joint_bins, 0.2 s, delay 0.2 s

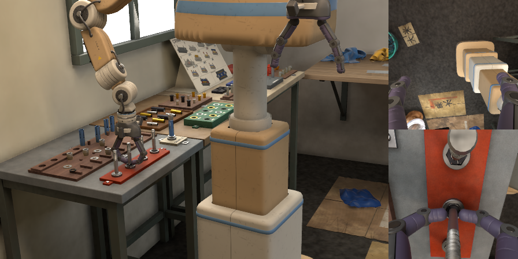R joints 32 56 -109 97 -20 -35 16, 130 -368 10, 0 0 -100, -11 99 0, 15, tips 0 -16 130, 0 15 130. L joints 117 48 -102 133 -84 19 -95, 294 285 415, 0 0 -100, 0 -100 0, 126, tips 0 75 146, 0 -74 147. Torso joints 731. Base. Camera 1383 713 641, -79 -53 -30, -54 84 -3

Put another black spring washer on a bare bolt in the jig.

128 128 128 128 128 128 128 0 128 127 129 128 129 129 128 128 128 128 128 128 128 255 128 128 128 128 128 128 128 128 128 128
